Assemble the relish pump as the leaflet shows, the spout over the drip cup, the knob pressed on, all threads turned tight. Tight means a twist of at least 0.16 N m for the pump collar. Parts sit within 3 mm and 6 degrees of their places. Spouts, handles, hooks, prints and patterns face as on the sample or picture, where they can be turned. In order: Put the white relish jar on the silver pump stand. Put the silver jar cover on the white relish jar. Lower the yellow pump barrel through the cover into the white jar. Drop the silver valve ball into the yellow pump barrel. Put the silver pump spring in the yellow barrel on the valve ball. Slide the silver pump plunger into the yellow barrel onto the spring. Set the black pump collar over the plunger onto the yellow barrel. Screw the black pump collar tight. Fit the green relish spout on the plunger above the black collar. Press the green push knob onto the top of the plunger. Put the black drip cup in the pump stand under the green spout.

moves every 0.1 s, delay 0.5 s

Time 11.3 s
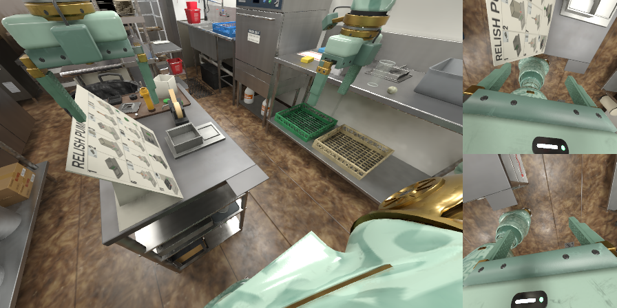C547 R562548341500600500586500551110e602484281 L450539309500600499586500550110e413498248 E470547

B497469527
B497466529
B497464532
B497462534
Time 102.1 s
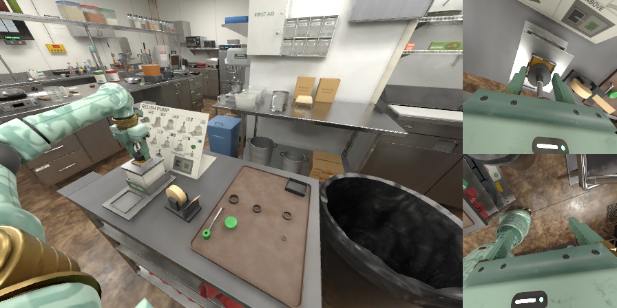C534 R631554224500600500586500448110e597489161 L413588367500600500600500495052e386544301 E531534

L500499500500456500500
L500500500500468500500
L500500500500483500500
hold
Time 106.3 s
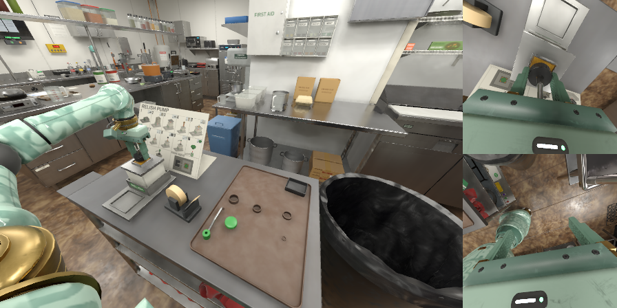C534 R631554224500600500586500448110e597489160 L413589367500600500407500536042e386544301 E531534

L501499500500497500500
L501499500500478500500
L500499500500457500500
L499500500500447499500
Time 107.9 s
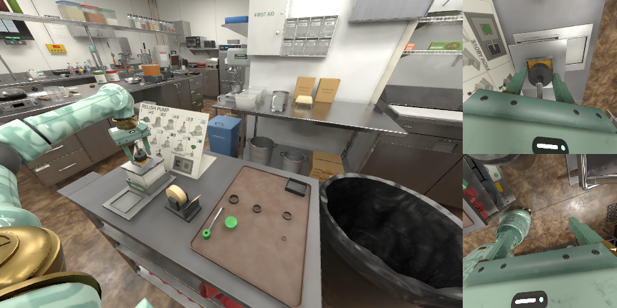C534 R631554224500600500586500448110e597489161 L413589367500600500445500416052e386544301 E531534

L500500499500444499500
L500499500500445499500
L500499500500445499500
L500500500499445500500
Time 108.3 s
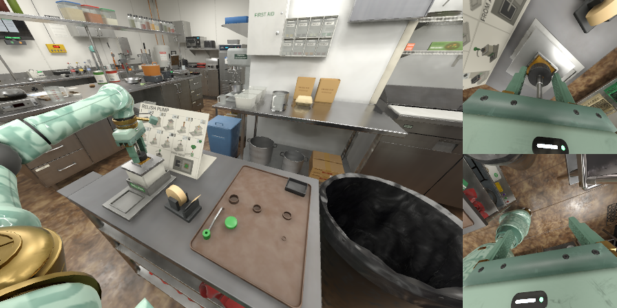C534 R631554224500600500586500448110e597489161 L413589367500600500512500401052e386544301 E531534

L499500499499444500500
L500500500500445499500
L500499500500444499500
L500499500500445500500
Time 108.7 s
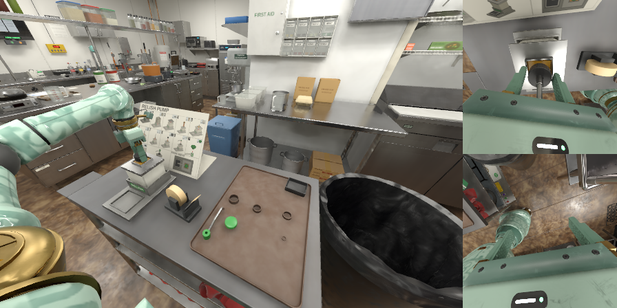C534 R631554224500600500586500448110e597489161 L413589367500600500580500440052e386544300 E531534

L500500499500445500500
L500500499500445499500
L499499500500447499500
L500499500500456500500
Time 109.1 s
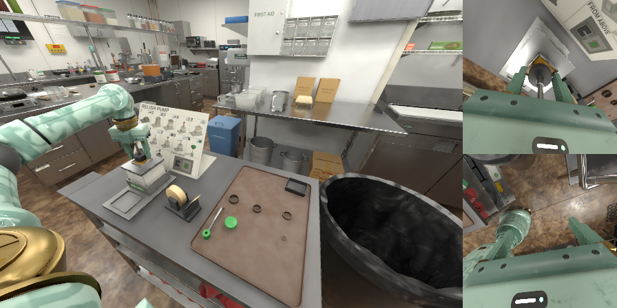C534 R631554224500600500586500448110e597489161 L413589367500600500597500525052e386544301 E531534

L500500500500467500500
L500500500500483500500
L500499499500494500500
L500499499
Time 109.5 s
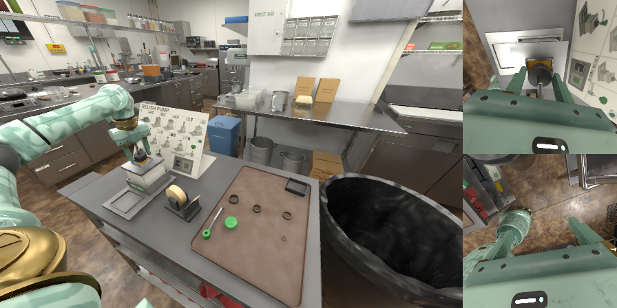C534 R631554224500600500586500448110e597489161 L413589367500600500550500587052e386544300 E531534

L500499500500500500486
L500500500
hold
hold
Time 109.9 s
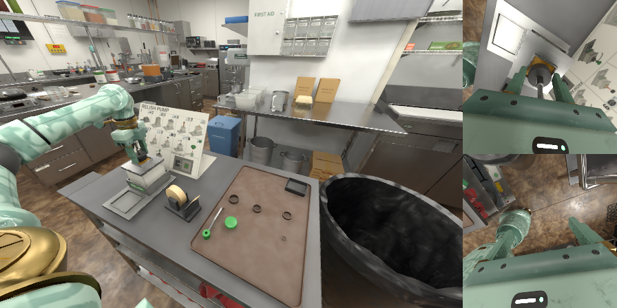C534 R631554224500600500586500448110e597489161 L413589367500600500513500599052e386544300 E531534

hold
L500500499500500500495
hold
hold
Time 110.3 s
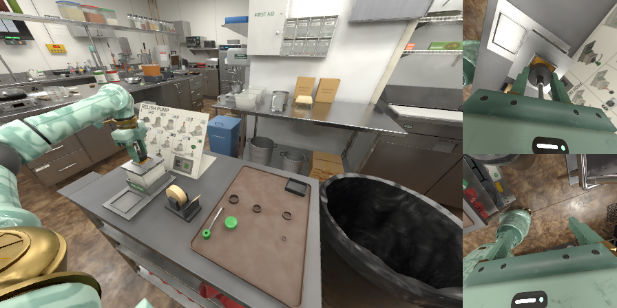C534 R631554224500600500586500448110e597489161 L413589367500600500512500599042e386544301 E531534

L500500500500523500500
L500500500500545500500
L500500500500555500500
L500500500500556500500
L500500500500556500500
L500500500500556500500
L499500500501556501500
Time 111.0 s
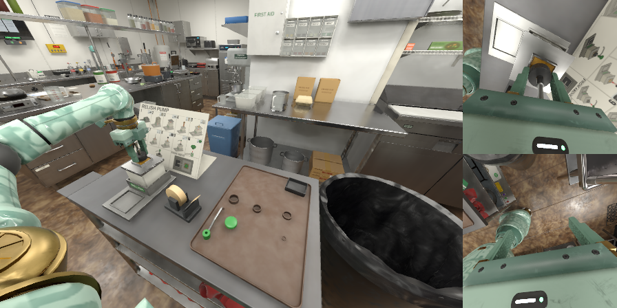C534 R631554224500600500586500448110e597489161 L413589367500600500542500591042e386544301 E531534

L499501500501556501500
L499501500501556500500
L500501500500556501500
L500500500500556501500
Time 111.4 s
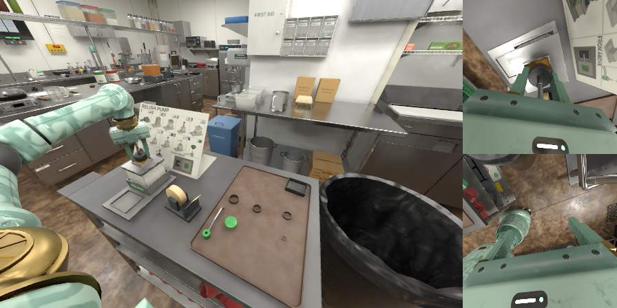C534 R631554224500600500586500448110e597489161 L413589367501600500594500533042e386545301 E531534

L499501500500556501500
L499501500501556500500
L499500500501556500500
L499500500501556501500
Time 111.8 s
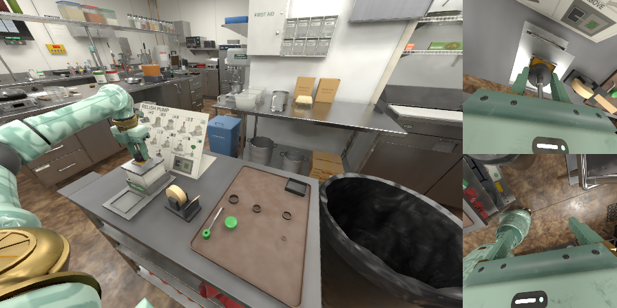C534 R631554224500600500586500448110e597489161 L413589367501600500593499464042e386544301 E531534

L499501500501556501500
L500501500501556501500
L500501500501555501500
L500501500501555500500
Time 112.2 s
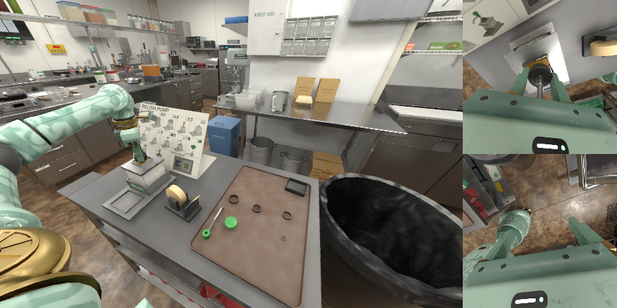C534 R631554224500600500586500448110e597489161 L413589367501600500539499408042e386545301 E531534

L500501500501556500500
L500501500501556500500
L500501500500556500500
L500501500500556500500
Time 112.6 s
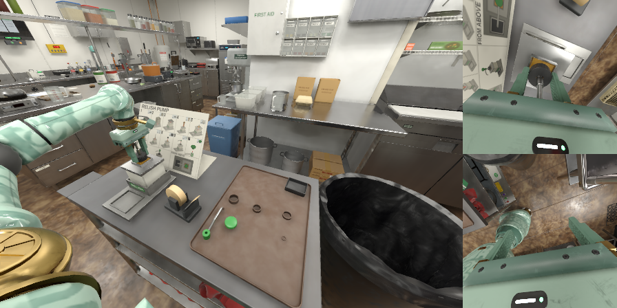C534 R631554224500600500586500448110e597489161 L413589367500600500451500413042e386545301 E531534

L500501500501556500500
L500501500501555500500
L500501500500554500500
L500501500500542500500
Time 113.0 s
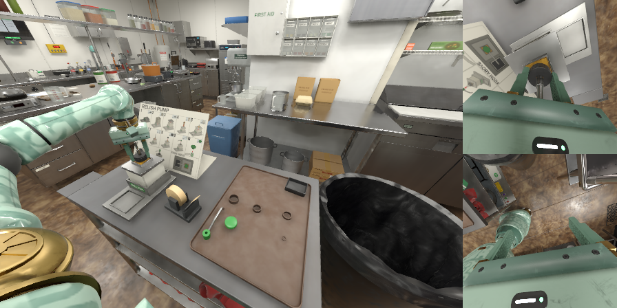C534 R631554224500600500586500448110e597489161 L413589367500600500406500466042e386545301 E531534

L500500500500528499510
L500500500500515499500
hold
hold
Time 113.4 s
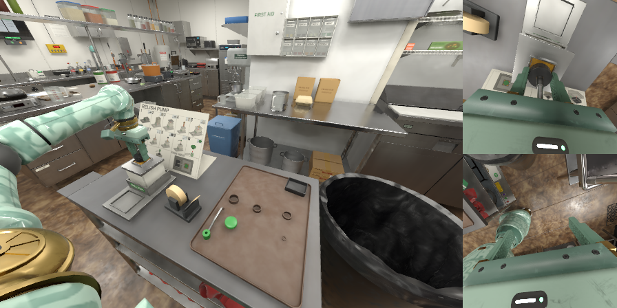C534 R631554224500600500586500448110e597489161 L413589367500600500410500544042e386545301 E531534

L500500499500496500500
L500500499500478500500
L500499500500457500500
L500499500500447500500
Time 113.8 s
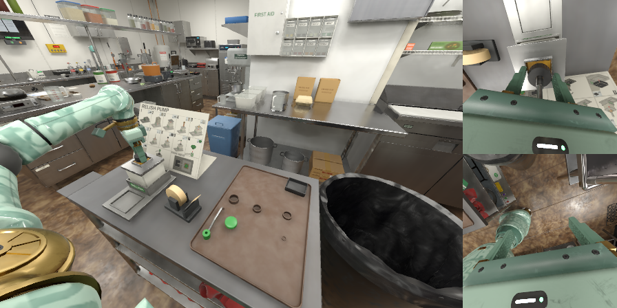C534 R631554224500600500586500448110e597489161 L413589367500600500432501573052e386545301 E531534

L500500500500445500500
L500500500500445500500
L499499500500444499500
L500499500500445499500
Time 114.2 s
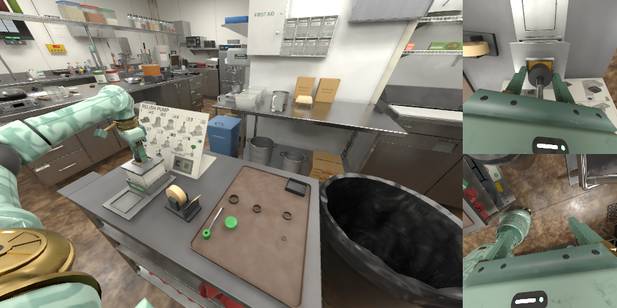C534 R631554224500600500586500448110e597489161 L413590367500600500418500557052e386545301 E531534

L500499499500445500500
L500500499499445500500
L499500500499444500500
L500500500500444499500
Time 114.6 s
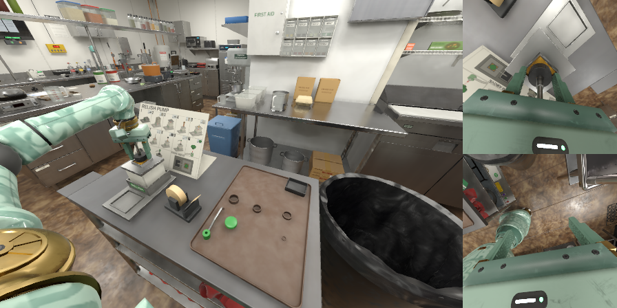C534 R631554224500600500586500448110e597489161 L413590367500600500404500471052e386545300 E531534

L500499500500445499500
L500499499500444500500
L500500499499445500500
L500500500499445500500
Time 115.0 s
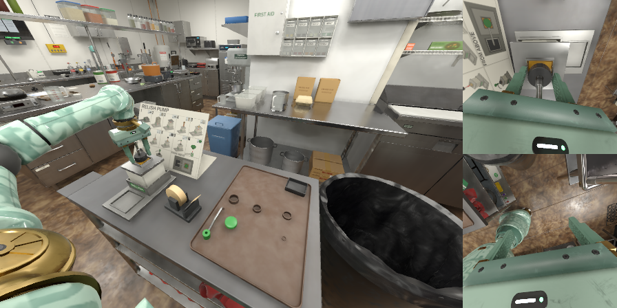C534 R631554224500600500586500448110e597489161 L413589367500600500446500416052e386545300 E531534

L500500500500445499500
L500499500500445499500
L500499499500444500500
L500499500500445500500
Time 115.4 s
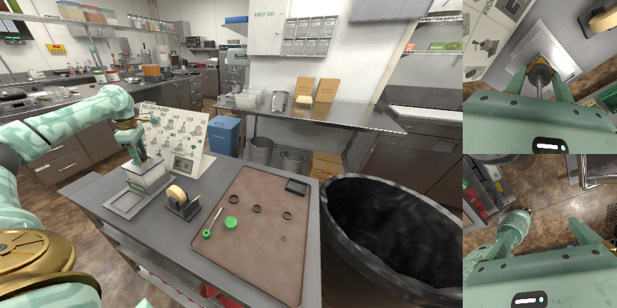C534 R631554224500600500586500448110e597489161 L413589367500600500533500405052e386545301 E531534

L500500500500445499500
L500500500500444499500
L499500499499445499500
L500499499499445499500
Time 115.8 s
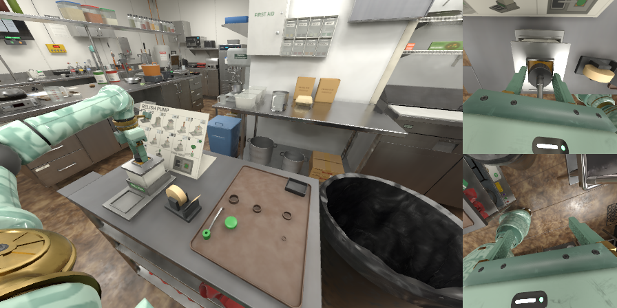C534 R631554224500600500586500448110e597489161 L413589367500600500586500448052e386545301 E531534

L500499500500445500500
L500500500500444500500
L500500499500447500500
L500500499500456499500
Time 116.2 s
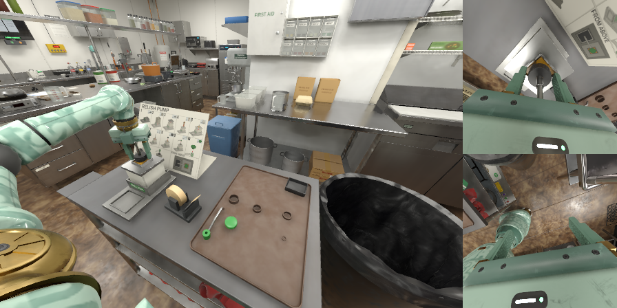C534 R631554224500600500586500448110e597489161 L413589367500600500594500535052e386545301 E531534

L500499500500468499500
L499499500500483500500
L500499500500494500500
hold
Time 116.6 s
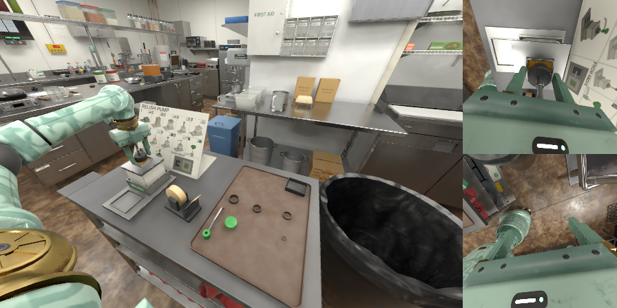C534 R631554224500600500586500448110e597489161 L413589367500600500549500587052e386545301 E531534

L500500500500500500486
hold
hold
hold
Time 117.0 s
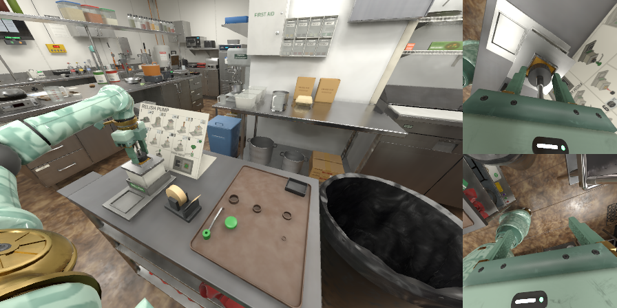C534 R631554224500600500586500448110e597489161 L413589367500600500512500599052e386545300 E531534

L500500499500500500495
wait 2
L500500500500523500500
L500500500500546500500
L500500500500556501500
L500500500500557501500
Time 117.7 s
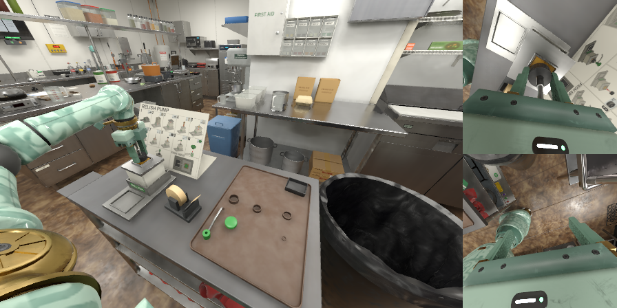C534 R631554224500600500586500448110e597489161 L413589367500600500511500599042e386545300 E531534

L500500500500558500500
L499500500500557500500
L500500500501556500500
L500500500501557501500
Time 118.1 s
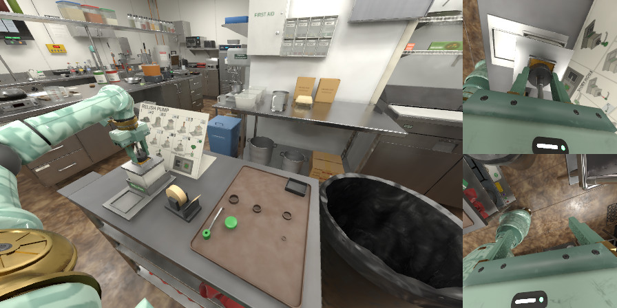C534 R631554224500600500586500448110e597489161 L413589367500600500559500581042e386545301 E531534

L500500500501558501500
L500500500501555500500
L500500500501547500500
L500500500500538500500
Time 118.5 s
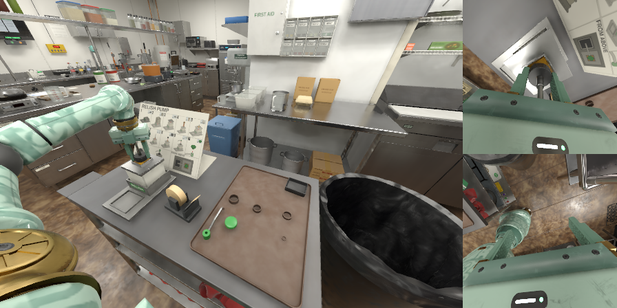C534 R631554224500600500586500448110e597489161 L413589367501600499598500521042e386545301 E531534

L500500500500534501500
L500500500501533501500
L500500500501533500500
L500500500500533500500
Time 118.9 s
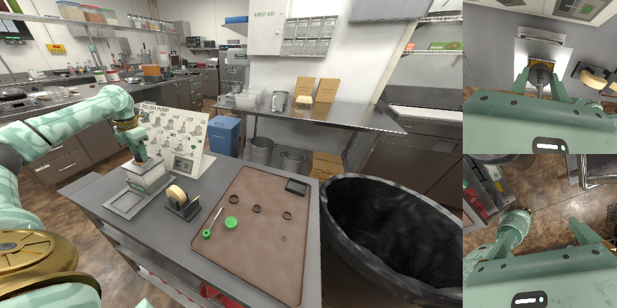C534 R631554224500600500586500448110e597489161 L413590367501600500579499438042e386545301 E531534

L500500500500532500500
L500500500501533500500
L500500500501533500500
L500500500501533500500
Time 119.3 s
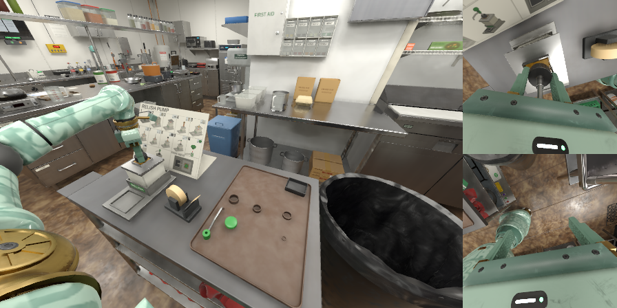C534 R631554224500600500586500448110e597489161 L413590367500600500546500411042e386545301 E531534

L500500500501532500500
L500500500501532500500
L500500500500533501500
L500501500500533501500
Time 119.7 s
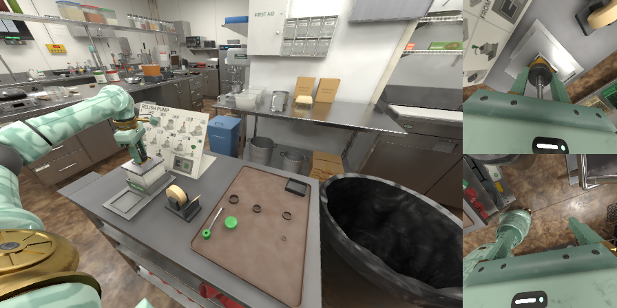C534 R631554224500600500586500448110e597489161 L413590367501600500500500400042e386545301 E531534

L500500500501533500500
L500500500501533500500
L500500500500532500500
L500500500500533500500
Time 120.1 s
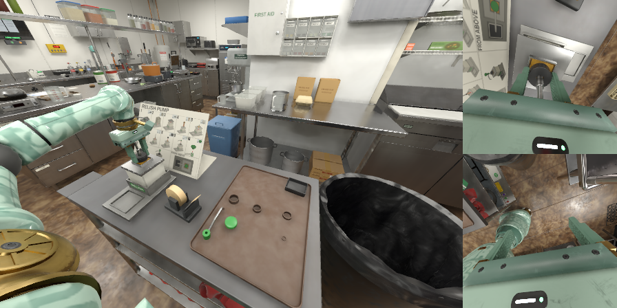C534 R631554224500600500586500448110e597489161 L413590367500600500449500414042e386545301 E531534

L500500500501533500500
L500500500501532500500
L500500500500532500500
L500500500500533500500
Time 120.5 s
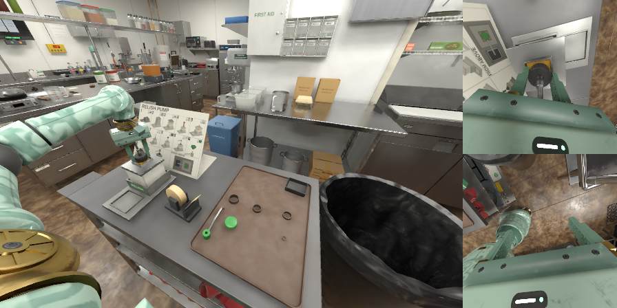C534 R631554224500600500586500448110e597489161 L413590367500600500415500447042e386545301 E531534

L500500500500533500500
L500500500500533499500
L500500500500532499500
L500500499500532500500
